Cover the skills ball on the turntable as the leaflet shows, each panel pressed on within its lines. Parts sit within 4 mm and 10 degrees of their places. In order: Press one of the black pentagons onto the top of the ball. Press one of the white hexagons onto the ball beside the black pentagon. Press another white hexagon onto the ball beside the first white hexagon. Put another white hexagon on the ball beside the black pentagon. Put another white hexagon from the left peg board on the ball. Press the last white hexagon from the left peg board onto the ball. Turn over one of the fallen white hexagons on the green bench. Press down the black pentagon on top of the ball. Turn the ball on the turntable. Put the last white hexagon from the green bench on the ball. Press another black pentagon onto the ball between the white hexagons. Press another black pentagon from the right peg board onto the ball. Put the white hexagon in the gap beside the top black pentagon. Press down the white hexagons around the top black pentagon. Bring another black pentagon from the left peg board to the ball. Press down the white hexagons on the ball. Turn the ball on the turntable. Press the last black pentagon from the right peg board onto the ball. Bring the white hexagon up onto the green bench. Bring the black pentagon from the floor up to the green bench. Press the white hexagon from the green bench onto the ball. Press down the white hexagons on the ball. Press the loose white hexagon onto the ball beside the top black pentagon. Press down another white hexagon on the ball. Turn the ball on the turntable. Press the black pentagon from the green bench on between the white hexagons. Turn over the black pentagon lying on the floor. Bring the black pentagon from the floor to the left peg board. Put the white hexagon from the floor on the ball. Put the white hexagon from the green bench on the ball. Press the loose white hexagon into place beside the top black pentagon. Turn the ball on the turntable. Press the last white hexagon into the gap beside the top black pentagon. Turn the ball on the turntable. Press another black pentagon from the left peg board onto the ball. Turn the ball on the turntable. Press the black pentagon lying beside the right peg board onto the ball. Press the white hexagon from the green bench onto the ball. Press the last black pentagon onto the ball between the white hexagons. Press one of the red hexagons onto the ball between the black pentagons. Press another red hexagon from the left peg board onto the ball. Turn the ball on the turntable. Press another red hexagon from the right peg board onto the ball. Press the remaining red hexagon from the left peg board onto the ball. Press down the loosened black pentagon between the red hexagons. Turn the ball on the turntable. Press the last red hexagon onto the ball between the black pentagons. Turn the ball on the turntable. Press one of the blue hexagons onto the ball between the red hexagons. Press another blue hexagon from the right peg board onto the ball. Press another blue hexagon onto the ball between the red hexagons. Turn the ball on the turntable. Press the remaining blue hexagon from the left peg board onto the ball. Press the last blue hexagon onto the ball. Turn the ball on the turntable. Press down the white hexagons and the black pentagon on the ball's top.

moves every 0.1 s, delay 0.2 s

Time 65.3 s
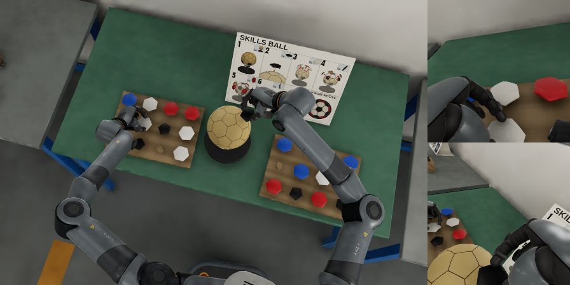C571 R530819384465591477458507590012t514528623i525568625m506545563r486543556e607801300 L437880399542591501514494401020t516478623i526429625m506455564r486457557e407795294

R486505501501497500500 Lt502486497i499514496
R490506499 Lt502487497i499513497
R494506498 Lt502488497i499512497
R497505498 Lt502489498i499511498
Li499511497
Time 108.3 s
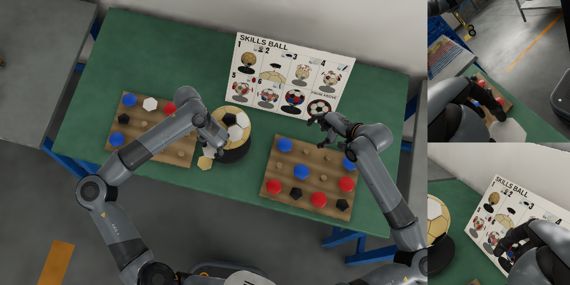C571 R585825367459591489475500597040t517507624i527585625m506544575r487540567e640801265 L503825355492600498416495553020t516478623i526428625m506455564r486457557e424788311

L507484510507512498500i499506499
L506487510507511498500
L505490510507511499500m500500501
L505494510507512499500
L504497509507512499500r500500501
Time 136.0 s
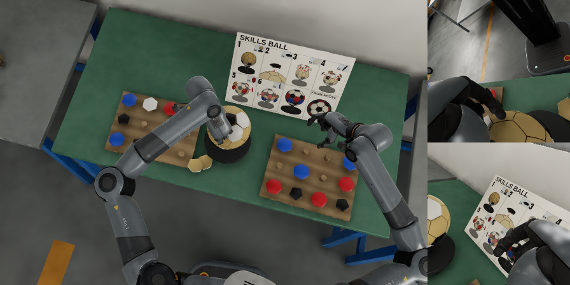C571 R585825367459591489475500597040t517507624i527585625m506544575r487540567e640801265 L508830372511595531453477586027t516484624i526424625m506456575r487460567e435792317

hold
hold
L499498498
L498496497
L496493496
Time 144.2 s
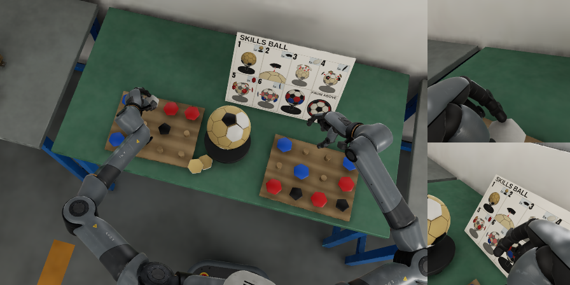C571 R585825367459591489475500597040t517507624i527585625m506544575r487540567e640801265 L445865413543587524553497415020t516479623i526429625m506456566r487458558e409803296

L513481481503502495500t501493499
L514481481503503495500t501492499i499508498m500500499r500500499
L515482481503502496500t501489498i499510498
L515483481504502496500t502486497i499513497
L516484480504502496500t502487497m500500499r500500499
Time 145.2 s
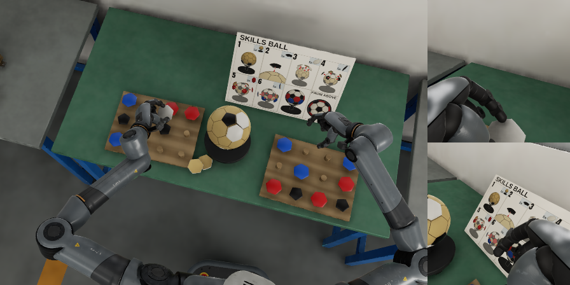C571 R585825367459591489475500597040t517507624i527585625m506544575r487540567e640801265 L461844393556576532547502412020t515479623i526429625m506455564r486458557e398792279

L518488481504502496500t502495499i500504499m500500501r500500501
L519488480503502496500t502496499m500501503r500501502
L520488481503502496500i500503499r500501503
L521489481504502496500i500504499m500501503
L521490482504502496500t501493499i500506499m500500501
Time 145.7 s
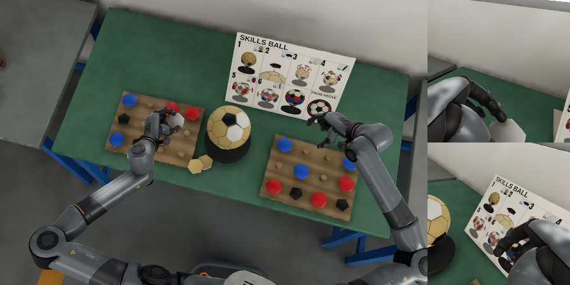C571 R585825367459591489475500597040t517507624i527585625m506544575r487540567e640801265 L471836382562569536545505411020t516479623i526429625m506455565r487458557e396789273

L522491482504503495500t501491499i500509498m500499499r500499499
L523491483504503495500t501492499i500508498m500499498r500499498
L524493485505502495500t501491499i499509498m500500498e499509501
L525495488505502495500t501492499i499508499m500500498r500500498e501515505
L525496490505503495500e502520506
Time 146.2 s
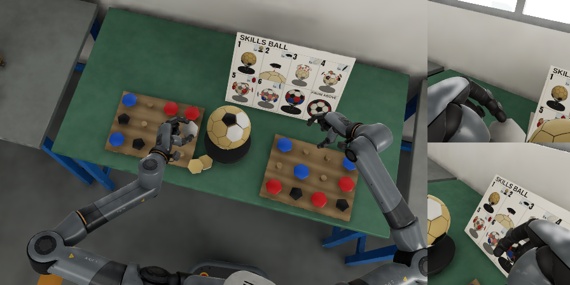C571 R585825367459591489475500597040t517507624i527585625m506544575r487540567e640801265 L483831372569561538542509410020t516479623i526429625m506455566r487458558e395790271

L522498493505502495500e503523506
L520501496504502495500t501494499i499506498
L517502500503502497500t501495499i499505498m500500501r500500501
L513503502502501498500t501496499i500503499m500500502r500500502
L510502503i500504499m500500503r500501503
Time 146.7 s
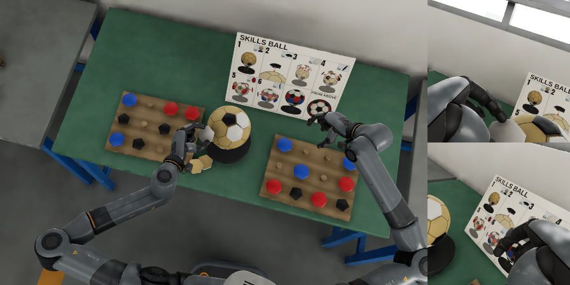C571 R585825367459591489475500597040t517507624i527585625m506544575r487540567e640801265 L496829367576551541540513409020t516479624i526429625m506455564r486458557e396801274

L506502502t501493499i499506499
L503501501t501492499i499508499m500500499r500500499
Lr500499498
Lm500500497
Lt502493499i500507498
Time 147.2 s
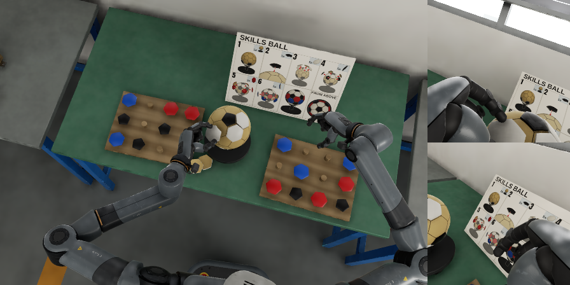C571 R585825367459591489475500597040t517507624i527585625m506544575r487540567e640801265 L500830369577549541539514409020t516479623i526429625m506455567r487459559e399807277

Lt502495500i500505499m500500499
L504499505499500500500i500504499m500500502r500500501
L508499509497500500500t501496499m500500503r500501502
L509499510496499499500i500503499
L508500509497499499500m500500502r500501502
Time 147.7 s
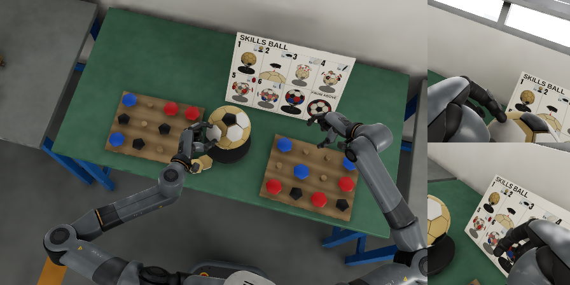C571 R585825367459591489475500597040t517507624i527585625m506544575r487540567e640801265 L501829369577549541539513409020t516479624i526430625m506455564r487458557e399807278

L505502506
L503502503t501493499i500507499
L502502501t501492499i499508499m500500499r500499499
L501502501m500500497r500499498
hold
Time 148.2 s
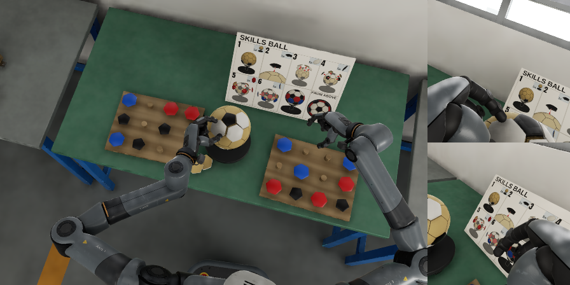C571 R585825367459591489475500597040t517507624i527585625m506544575r487540567e640801265 L505830373577550539540509409020t516479623i526429625m506456567r487459560e402810283

L500501500t501493499i499507498r500499498
Lt501494499i500506498
Lt501495500i500505499m500500501r500501500
Li500504499r500501501
Lt501494499i499506499
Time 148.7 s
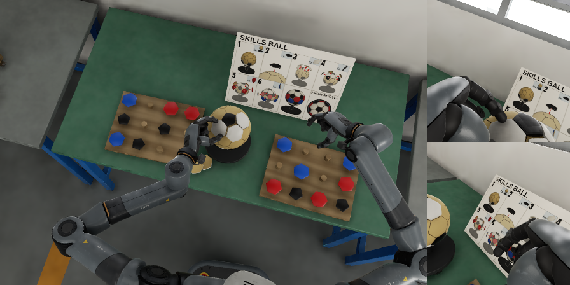C571 R585825367459591489475500597040t517507624i527585625m506544575r487540567e640801265 L505831374577550539540509409020t516479623i526429625m506456565r486457557e403810284

hold
Lt501495499i500505499
Lm500500501r500500501
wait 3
L501500500
hold
L501501500t501494499
Lt501495499
Lt501493499i500506499
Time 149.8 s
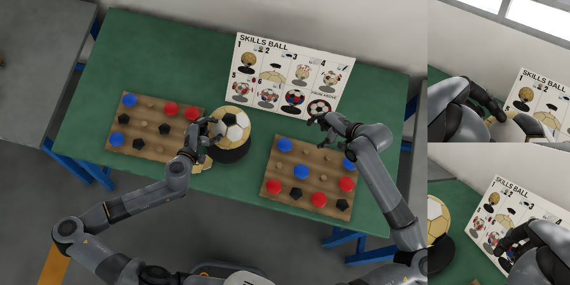C571 R585825367459591489475500597040t517507624i527585625m506544575r487540567e640801265 L505831374577550539540509409020t516479624i526429625m506455566r487458559e403810284

Lt501492499i499508499m500500499r500500499
L501501501t501490499i499510498m500500498r500499498
Lt501489498i499511497
Lm500500498
Lt501491498i499508498r500500499
Lt501493499i499507499
Lt501492499
Li499508498
Li499507498
Lt501494499i500506499
Li500505499m500500501r500500501
Lt501493499i499507499
hold
L500500500
Lt501494499i500506499
Lt501496499i500504499m500500501
Li500503499m500500502r500501502
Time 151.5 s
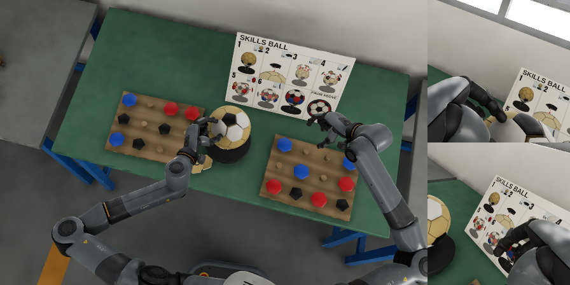C571 R585825367459591489475500597040t517507624i527585625m506544575r487540567e640801265 L505831374577550539540509409020t516479624i526429625m506455565r486457558e403811284

Lt501497499m500500503r500501503
Lt501496500
Li500504499
Lt501493499i500506499
Lm500500499r500500499
Lt501494499m500500498r500500498
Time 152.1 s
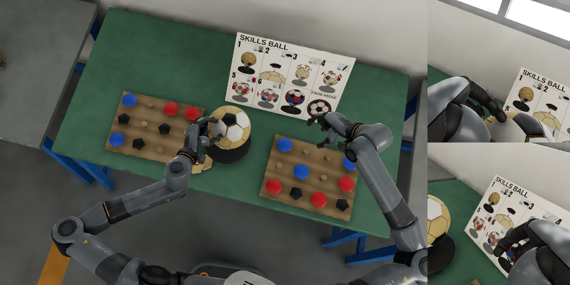C571 R585825367459591489475500597040t517507624i527585625m506544575r487540567e640801265 L505831374577550539540509409020t516479624i526429625m506455568r487458560e403810284

Li500505499
Lt501495499
Lm500500501
Lr500500501
hold
hold
Lt501494499
hold
Lm500500499r500500499
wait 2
L500499500
hold
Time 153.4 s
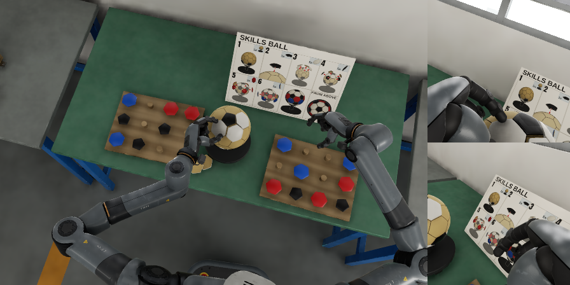C571 R585825367459591489475500597040t517507624i527585625m506544575r487540567e640801265 L505831374577550539540509409020t516479623i526429625m506455566r487458559e403811284

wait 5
L499499499t501493499i500507499
Lt501491499i499508498m500500499r500499499
Lt501493499i500507498m500500498
Lt501495499i500505499m500500499
Li500504499m500500501r500500501
Lr500501501
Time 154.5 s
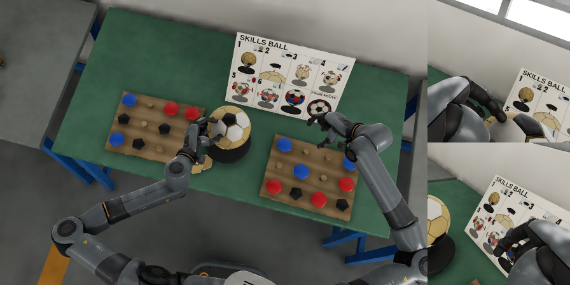C571 R585825367459591489475500597040t517507624i527585625m506544575r487540567e640801265 L505830373577550539540509409020t516479624i526430625m506455565r486457558e402810283

Lt501494499i499506499
Lt501493499
Li499507498m500500499r500500499
Lr500499499
hold
L500498499m500500499
Lt501492499i499508499r500500499e499494501
Lm500500499
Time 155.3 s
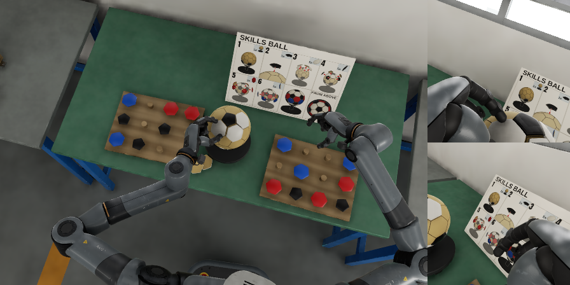C571 R585825367459591489475500597040t517507624i527585625m506544575r487540567e640801265 L505831373577550539540509409020t516479623i526429625m506455565r486457558e402810283

L501501500
L502502501
Lt502493499i500506498
L501501501t502494499i500505499m500500501r500500501
Lt502495499i500504499m500500502
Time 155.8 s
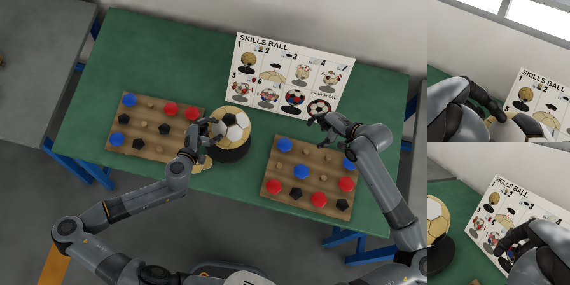C571 R585825367459591489475500597040t517507624i527585625m506544575r487540567e640801265 L506831373577550539540509409020t516479623i526430625m506455564r486458557e403809284

Li500505499r500501502
Lt501493499i499507499
Lt501491499i499509498m500500499r500500499
Lt502488498i499511497
Lt502487498i499512497m500500498
Lr500499499
Lt502488498i499511497
hold
Lt502490498i500509498
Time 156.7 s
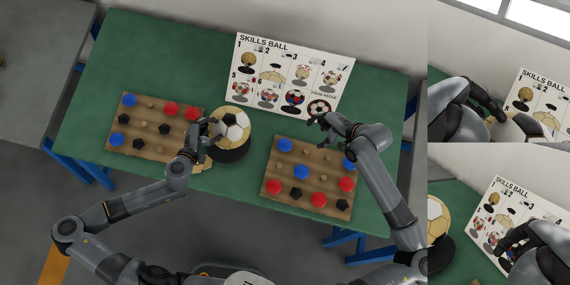C571 R585825367459591489475500597040t517507624i527585625m506544575r487540567e640801265 L506831373577550539540509409020t516479623i526429625m506455564r486457557e403810284

Lt502491498i500508498
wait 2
L500500500t502489499i499510498
Lt502487498i499512497
L499499499t502488498i499511497
Lt501493499i499506499
Lt502496499i500504499m500500501r500501501
Lm500500502r500501502
Lm500500503r500501503
hold
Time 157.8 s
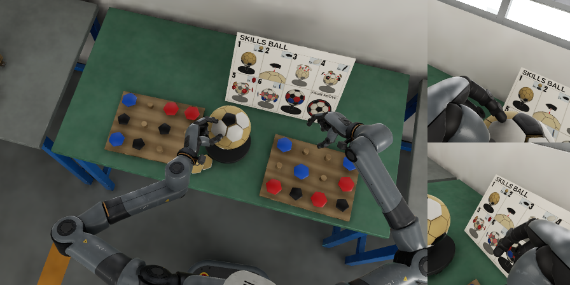C571 R585825367459591489475500597040t517507624i527585625m506544575r487540567e640801265 L505831373577550539540509409020t516479623i526429625m506455564r486458557e402809284

Lt501493499i500506499
L500500500t501492499i500507499m500500499r500500499
Li500508499m500500498r500499498
Lm500500497
Lt501493499i500507498r500499498
L501501501t501494499i500506498m500500499r500500499
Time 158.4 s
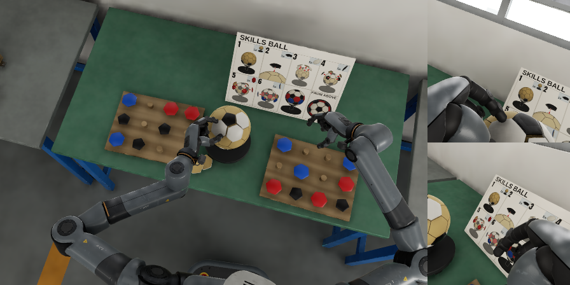C571 R585825367459591489475500597040t517507624i527585625m506544575r487540567e640801265 L505830373577550539540509409020t516479623i526429625m506455566r487458559e402809284

Lt501495500i500504499m500500501r500501501
L500501501m500500502
Lt501493499i500506499
hold
Lt501495499i500505499
L501501501
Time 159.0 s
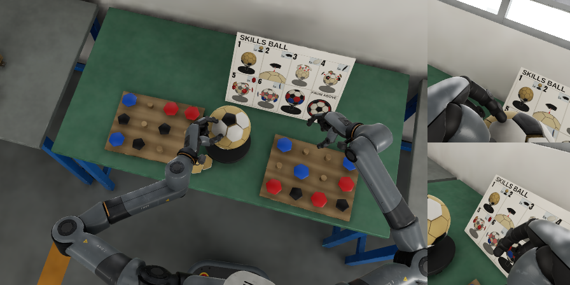C571 R585825367459591489475500597040t517507624i527585625m506544575r487540567e640801265 L505831373577550539540509409020t517479624i526429625m506455566r487458558e403810284

Lt501494499
hold
L501502501t501493499i500506499
Lt501492499i500507499m500500499
Lt501490498i499508498r500499499
Lt501489498i499509498m500500498
Lr500499498
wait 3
L500501500
L500500500
L500500500
L500499499t501491498i499508498
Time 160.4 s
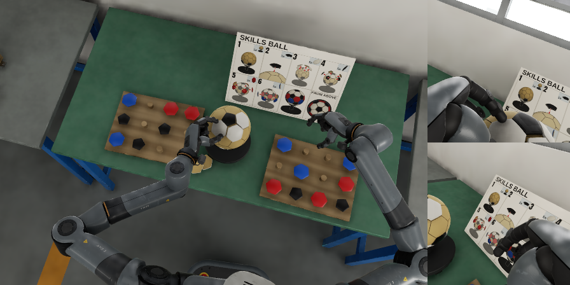C571 R585825367459591489475500597040t517507624i527585625m506544575r487540567e640801265 L505831373577550539540509409020t517479624i526430625m506455564r486457556e403810284

Lt501494499i500505499
Lt501496499i500503499m500500501r500501502
Lm500500503r500501503
Li500504499r500501503
Lt501494499i500506499
Lt501492499i499508499m500500499r500500499
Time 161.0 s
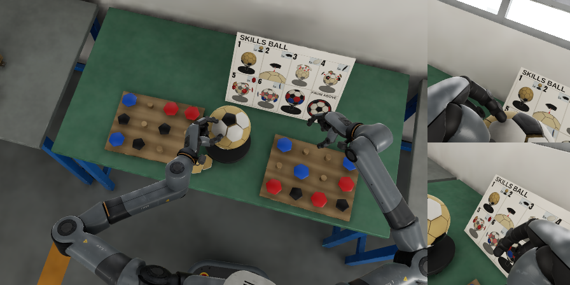C571 R585825367459591489475500597040t517507624i527585625m506544575r487540567e640801265 L505831373577550539540509409020t516479623i526429625m506456565r487458558e403810284

hold
Lm500500498r500499498
Lt501493499i499507498
Lt501495499i499505498
Li500504499m500500501r500501501
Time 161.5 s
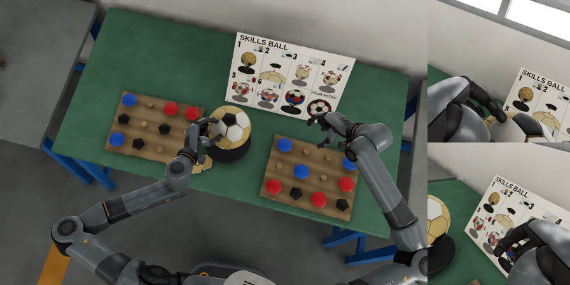C571 R585825367459591489475500597040t517507624i527585625m506544575r487540567e640801265 L505831373577550539540509409020t516479623i526429625m506455565r487458558e402809284

L500501501m500500502
Lt501493499i499506499
L501501500t501492499i499508498m500500499
L501501501r500499499
L501502501
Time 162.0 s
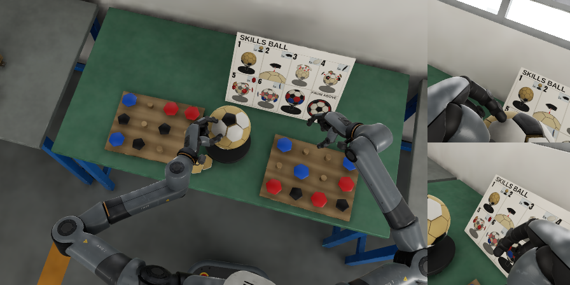C571 R585825367459591489475500597040t517507624i527585625m506544575r487540567e640801265 L505831373577550539540509409020t516479623i526429625m506455566r487458558e403810284

Lt501490498i499510498m500500499
Lt502488498i499511498r500500499
Lt502486498i499513497
Lt502485497i499514496
Lm500499499
Lt502487498i499512497
Lt501489498i499510498
Lt501490498
Lt501491498i499509498
Li499508498
Lt501493499i499507499
L501501500t501492499i499507498
Lt501490499i499509498
L500500500
hold
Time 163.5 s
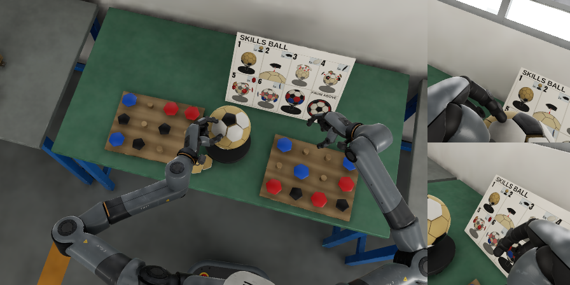C571 R585825367459591489475500597040t517507624i527585625m506544575r487540567e640801265 L505831373577550539540509409020t516479623i526429625m506455563r486458557e403810284

L500499500t501493498i499507498
Lt502495499i500505499m500501501
Lt502497499i500503499m500501503r500500502
Lm500501504r500501503
Lt501495499i500505499
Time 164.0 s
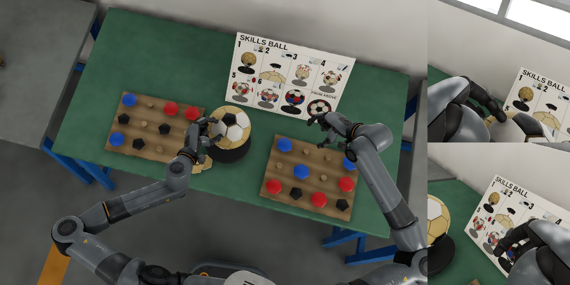C571 R585825367459591489475500597040t517507624i527585625m506544575r487540567e640801265 L505831373577550539540509409020t516479623i526429625m506455564r486458557e403810284

Lt501493499i500507499m500500501r500500501
Lt501492499m500500498r500499499
Li500508499r500499498
Lm500500497
Li500507498r500500498
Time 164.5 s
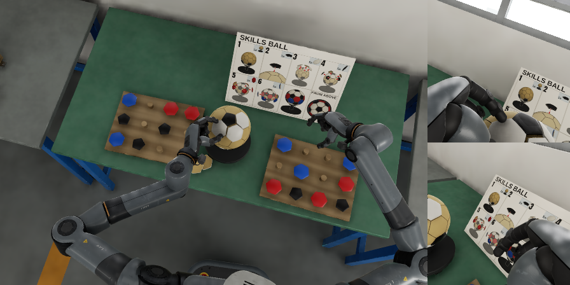C571 R585825367459591489475500597040t517507624i527585625m506544575r487540567e640801265 L505831373577550539540509409020t517479623i526429625m506456566r487458559e403810284

Lt501494499i500505498r500500499
L499498499t501495500i500504499m500500501r500500501
L498497498t501495499m500500502r500501502
L497494497t501493499i500507499
L495491495r500500499
L494490495m500500499
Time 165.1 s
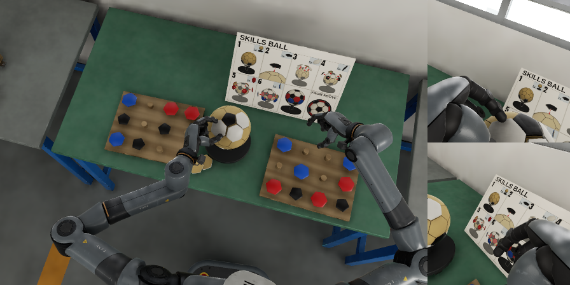C571 R585825367459591489475500597040t517507624i527585625m506544575r487540567e640801265 L505830373577550539540509409020t517479624i526429625m506456565r487458558e402809283

L494491495t501494499i500506499m500500499r500500499
L497493496
L498496498t501495499m500500501r500500501
hold
Li500505499r500500501
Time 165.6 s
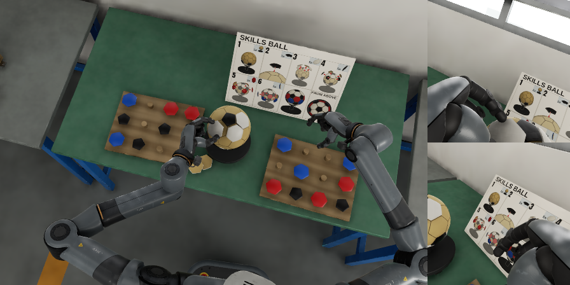C571 R585825367459591489475500597040t517507624i527585625m506544575r487540567e640801265 L502825371577550539540509409020t516479624i526429625m506456565r487458557e400804281

Lm500500501
Lr500500501
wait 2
L501501501
L503504502
L504507504
L505508504
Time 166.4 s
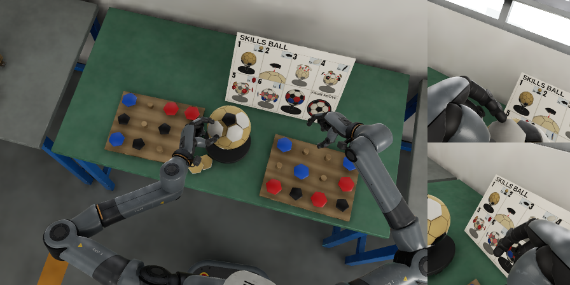C571 R585825367459591489475500597040t517507624i527585625m506544575r487540567e640801265 L502825371577550539540509409020t516479623i526429625m506456566r487458559e400804281

L505508504
L504507503
L503506503
L502504502
L501502501
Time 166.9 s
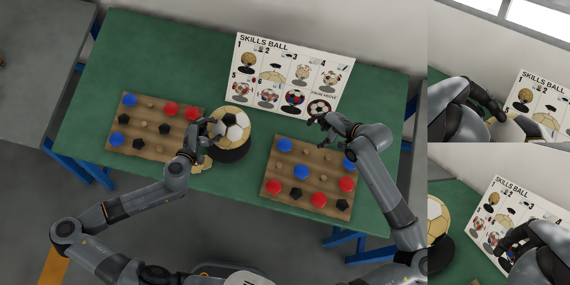C571 R585825367459591489475500597040t517507624i527585625m506544575r487540567e640801265 L505829373577550539540509409020t516479623i526429625m506456566r487458559e402809283

L501502501
L501502501
hold
L501501501i500505499
Lt501494499i500506499
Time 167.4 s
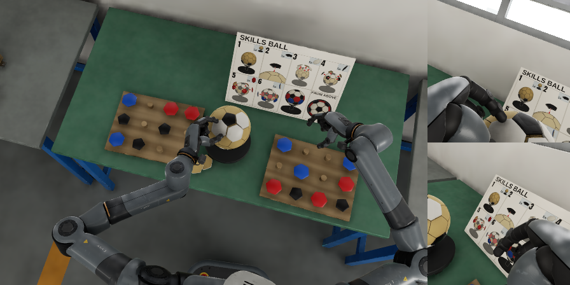C571 R585825367459591489475500597040t517507624i527585625m506544575r487540567e640801265 L506831374577550539540509409020t516479623i526429625m506456566r487458559e403811284

Lt501492499i500507499m500500499r500500499
Lt501491499i499509498m500500498r500500498
Lt501489498i499510497
hold
Lm500499499r500499499
Lt501487497i499512497
Lt502485497i499514497
Lt502484497i499515496
hold
Lt502485497i499514496
L500500500t501486498i499513497
Lt501488498i499512497
L500499500t501491498i499509498m500500499
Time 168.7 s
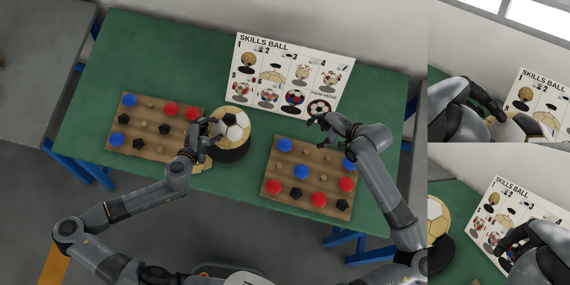C571 R585825367459591489475500597040t517507624i527585625m506544575r487540567e640801265 L506831374577550539540509409020t516479624i526429625m506455564r486457557e403811284

Lt502493499i500507499e499495501
Lt502497499i500503499m500501501r500501501
L499499500m500501503r500501502
Lm500501504r500501503
Lt501494499i500505499r500501503
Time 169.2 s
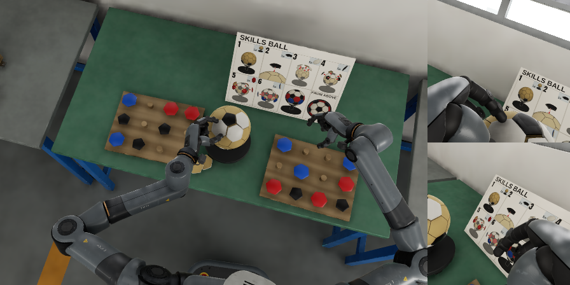C571 R585825367459591489475500597040t517507624i527585625m506544575r487540567e640801265 L506831374577550539540509409020t516479624i526429625m506455563r486457557e403809284

Lt501492499i500507499m500500501r500500501
Li500508499m500500498r500500498
Lt501492499
Lm500499498r500499498
Lm500499498
